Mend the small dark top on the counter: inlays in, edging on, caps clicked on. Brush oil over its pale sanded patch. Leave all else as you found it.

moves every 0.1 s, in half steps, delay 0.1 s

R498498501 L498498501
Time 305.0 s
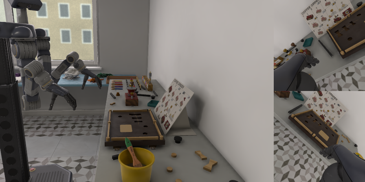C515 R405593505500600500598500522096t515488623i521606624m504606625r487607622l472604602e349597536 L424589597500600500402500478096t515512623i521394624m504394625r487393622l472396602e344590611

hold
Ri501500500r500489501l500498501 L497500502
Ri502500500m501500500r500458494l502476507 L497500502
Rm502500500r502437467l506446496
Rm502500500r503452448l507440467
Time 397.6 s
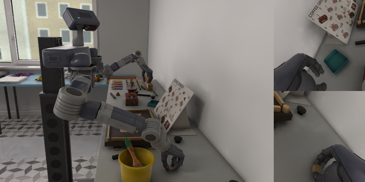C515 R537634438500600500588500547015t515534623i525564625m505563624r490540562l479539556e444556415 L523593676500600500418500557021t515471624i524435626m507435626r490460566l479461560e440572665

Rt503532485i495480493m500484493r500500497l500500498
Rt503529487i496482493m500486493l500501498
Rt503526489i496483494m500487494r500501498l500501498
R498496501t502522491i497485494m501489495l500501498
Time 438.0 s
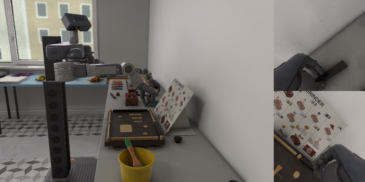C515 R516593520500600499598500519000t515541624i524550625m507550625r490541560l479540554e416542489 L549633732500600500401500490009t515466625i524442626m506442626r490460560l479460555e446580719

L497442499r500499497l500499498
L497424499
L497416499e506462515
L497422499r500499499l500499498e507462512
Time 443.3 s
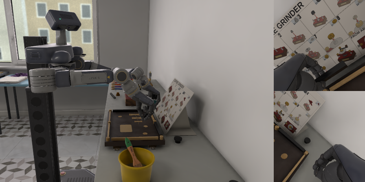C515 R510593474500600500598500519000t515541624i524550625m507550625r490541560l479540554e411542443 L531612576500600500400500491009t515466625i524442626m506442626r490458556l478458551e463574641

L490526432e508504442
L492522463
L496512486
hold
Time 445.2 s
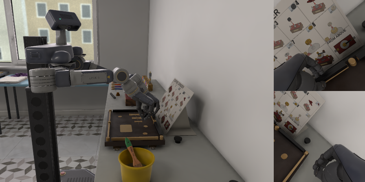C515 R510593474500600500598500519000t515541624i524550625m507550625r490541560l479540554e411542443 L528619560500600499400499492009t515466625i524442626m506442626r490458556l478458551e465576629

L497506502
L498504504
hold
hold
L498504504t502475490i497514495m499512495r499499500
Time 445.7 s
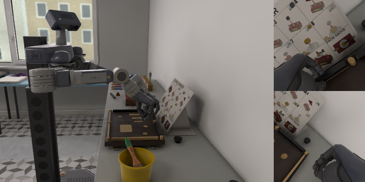C515 R510593474500600500598500519000t515541624i524550625m507550625r490541560l479540554e411542443 L528620560500600499400500492009t515466625i524442626m506442626r490458556l478458551e464576629

L498506504t503474489m499513494
L497510502
L495516503i497515494
L495516503
L498518504
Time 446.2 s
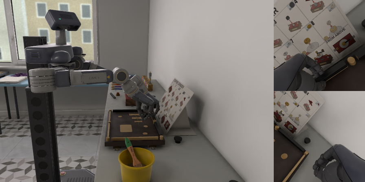C515 R510593474500600500598500519000t515541624i524550625m507550625r490541560l479540554e411542443 L528621560500600499400500492009t515466624i523442626m506442626r489457556l478458551e464577629

hold
hold
L496510505t502480493i499511496m500509496
L496504505t500493498i500504499m500503499
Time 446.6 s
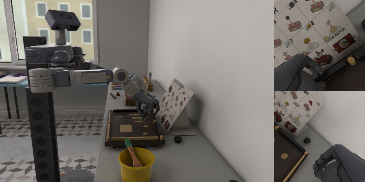C515 R510593474500600500598500519000t515541624i524550625m507550625r490541560l479540554e411542443 L528621560500600499400500492009t515466624i523442626m506442625r489457556l478458551e464577629

L498502504t500501500i500499500m500499500
L497500502t500502500i499498500m499498500
L497496502t500503500i499497500m500497500
L497492502t500503500i499496500m500496500
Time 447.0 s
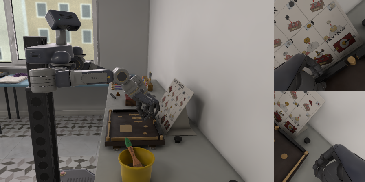C515 R511593474500600500598500519000t515541624i524550625m507550625r490541560l479540554e411542443 L528621560500600499400499492014t515469624i523440626m506440626r489457556l478458551e464577629

L498478501t500504500i500494500m500494500r500502503l501502504
L498470501t500495500i501506500m500505500r501503510l501503509
L501476497i501506500m500505500
L501488495t500494500i501507499m500506499
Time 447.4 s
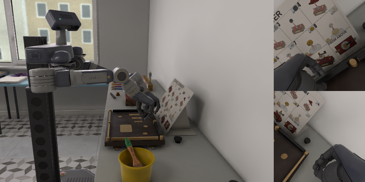C515 R510593474500600500598500519000t515541624i524550625m507550625r490541560l479540554e411542443 L528616560500600499400500492011t515468624i524441626m506441626r490460565l479461559e465575629

L501494497t500495500i500507499m500506499
L498496501502500499500t500496500m500505500
Lt500495500i500505500m500504500
L498500501t500495500m500504500
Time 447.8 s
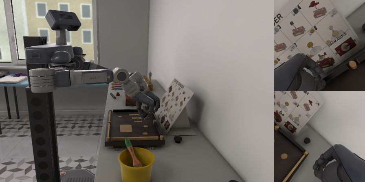C515 R510593474500600500598500519000t515541624i524550625m507550625r490541560l479540554e411542443 L528616560500600500400500492001t515463624i524448625m506446625r490460566l479461560e465574628

Lt500495500
L498502501t500497499i499502499
L497504502t501493498i499504499m500503499r500500498l500499498
L497508502t500495498i499503499r500500497l501500497
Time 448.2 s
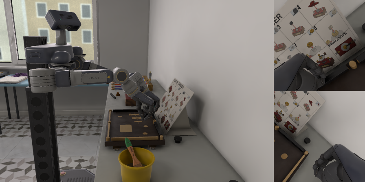C515 R510593474500600500598500519000t515541624i524550625m507550625r490541560l479540554e411542443 L528616560500600500400500492000t515459624i524449625m506449625r490460566l479461560e465574627

L498512504r500500497l501500497e500500500
L498520504t501494498r500500497l500500498e498502501
L496530505i499503499m499502499r500500497l500500498
L497542506l500499498
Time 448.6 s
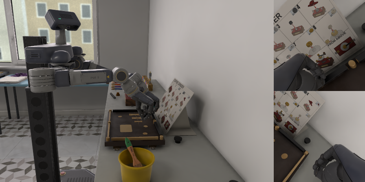C515 R510592474500600500598500519000t515541624i524550625m507550625r490541560l479540554e411542443 L528617559501600500400501493000t515460624i523451625m506451624r491460562l479461556e465574628

L497548506r499499498l500499498
L494546506t501493498i499504499
L495548508
L497550506r500499498l500499499
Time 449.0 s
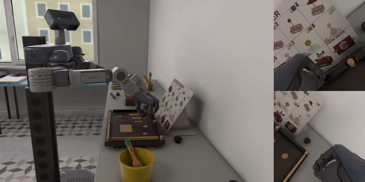C515 R510592474501600500598499519000t515541624i524550625m507550625r490541560l479540554e412542443 L528619559502600499400502493000t515458624i524449626m506450624r490459560l478460554e464576628

hold
L498550508
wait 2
L497506502501500502500
L494464506500500500500e506482510
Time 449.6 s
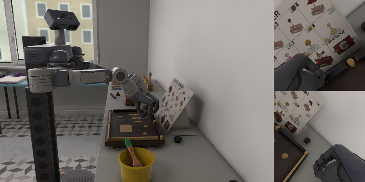C515 R510592474501600500598499519000t515541624i524550625m507550625r490541560l479540554e412542443 L528619560501600499400501493000t515457624i524449626m506450624r490459558l478459553e464576628

L482432545499502498500r500499500e502476550
L465420595i499503499e488482593
L454426620500504500500t501495498e476488605
L455434621e466492604
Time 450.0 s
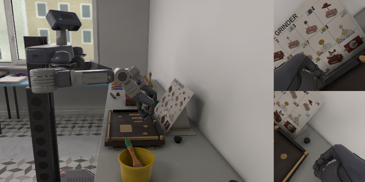C515 R510592474500600500598500519000t515541624i524550625m507550625r490541560l479540554e411542443 L522604576502600499400502494000t515458624i523450626m506450625r490458558l478459553e462572645

L459440619t501494498e459492596
L461442618501502502500e453492590
L459438619501504502500t501496499i500502499e447490587
L457438620r500501501l501501501e441488581
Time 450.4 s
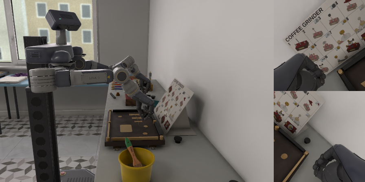C515 R511593474500600500598500519000t515541624i524550625m507550625r490541560l479540554e411542443 L515593598501600499400501496000t515458624i523450626m506450625r490458558l478459553e455571661

L456438623501502502500i500501499m500501500e437486574
L458440622501504502500t501496499r500501502e432486570
L459440619l500500501
L459440619501502502500r500500502l500500501
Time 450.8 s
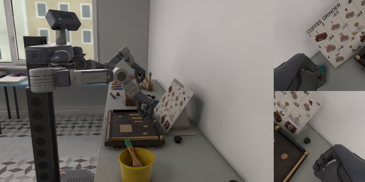C515 R510593474500600500598500519000t515541624i524550625m507550625r490541560l479540554e411542443 L505578628501600499400501498000t515460625i523452625m506450625r490459560l479460554e437568681

L458440618501502502500t500496499i500499500l500500502
L460442617501502502500r500500502e437480539
L463444610501502502500i500498500e443478533
L466450599e454480525
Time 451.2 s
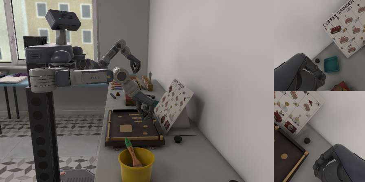C515 R510593474500600500598500519000t515541624i524550625m507550625r490541560l479540554e411542443 L497565653500600500400500500000t514460625i523452625m506450625r490459562l478460556e423565690

L474464574500502500500e465488516
L482476548
L490488522i501499500
hold
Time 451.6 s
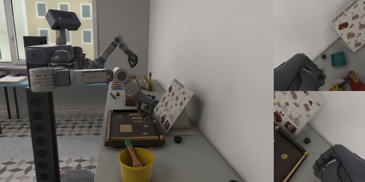C515 R510592474500600499598500519000t515541624i524550625m507550625r490541560l479540554e411542443 L493560664500600500400500501000t514460625i523452625m506450625r490459562l478460556e418563692

hold
Lt501497498i500498500
L498500501t500497499r500500501l501501501
Lt500496499
R497496499 L498496501t501495499i501499500m500502499r500500499l500500499
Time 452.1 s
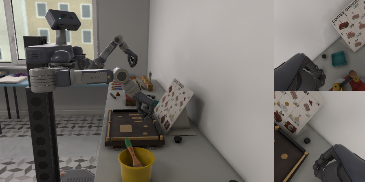C515 R510593474500600500598500519000t515541624i524550625m507550625r490541560l479540554e411542443 L493560665500600500400500501000t514460624i523452625m506450625r490459563l479460557e418563692

R497484499e503486501 L497484499e502484499
R498468501e503470501 L497468499t501496498m500501499e502468499
R498454501e503458501 L497454499t500497499i500498500e503456501
R498452501e503460501 L498452501t500496499r500500501l501500501e504456500
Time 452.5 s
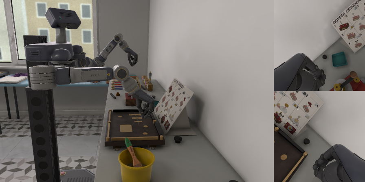C515 R510588474500600500598500519000t515541624i524550625m507550625r490541560l479540554e411536443 L493555665500600500400500501000t514460624i524452625m506450625r490459562l478460556e418556692

R497452499e503460501 L498454501t500495499i500499500r499500500l501500500e504456500
R497460499e503464501 L497462499r500500499e502462499
R497466499e503466501 L496466500l500500499e502466499
R498470501e503468501 L497468502t501496499i501498500e502468499
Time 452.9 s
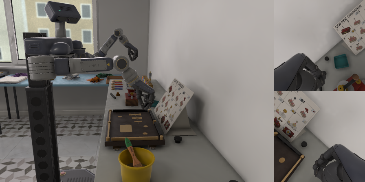C515 R510578474500600499598500519000t515541624i524550625m507550625r490541560l479540554e411528443 L493545664500600500400500501000t514459624i523452625m506450625r490459562l479460556e418548692

R498470501e503470501 L498470501e502470499
R498478501e502474499 L497478499t500497499r500500501l500500501e499476498
Re501486497 Lm500501500e499488498
hold
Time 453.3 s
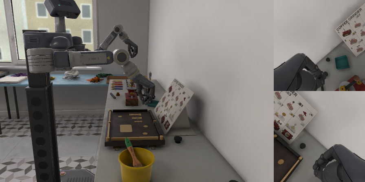C515 R511573474500600499598500519000t515541624i524550625m507550625r490541560l479540554e411523443 L493540665500600500400500501000t514459625i524452625m506450625r490459561l479460556e418543692

Lr500500501
hold
L498498501l501500501
B500501500
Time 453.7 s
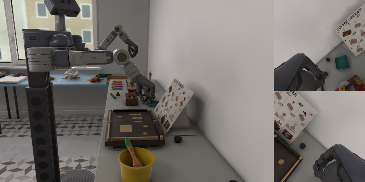C515 R511573474500600500598500519000t515541624i524550625m507550625r490541560l479540554e411523443 L493540665500600500400500501000t514460624i524452625m506450625r490459563l478460557e418543692

B500507500
B500516500
L497500506500500500500i500498500 B500526500
B500535500
